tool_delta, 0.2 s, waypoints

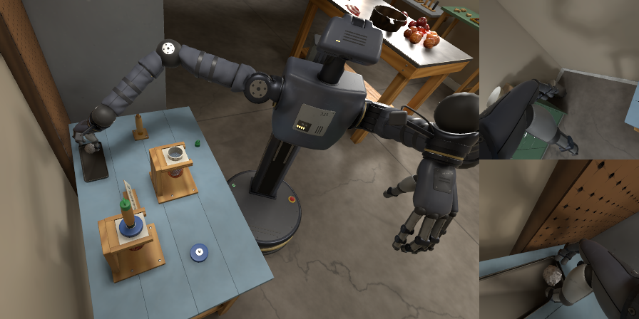R -439 873 714, 1 100 0, -92 0 39, 54, tips 15 12 124, 24 81 125, 6 81 125, -10 40 66, -21 39 60. L 397 423 250, 0 100 0, 16 0 99, 96, tips 15 12 123, 21 -106 124, 4 -106 125, -13 -107 122, -28 -104 102. Base. Camera 915, 14 76 63, 98 -19 0

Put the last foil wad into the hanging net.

R500499513500500500500t500500500i500500500m500500500r500500500l500500499 L500500500 B500500500
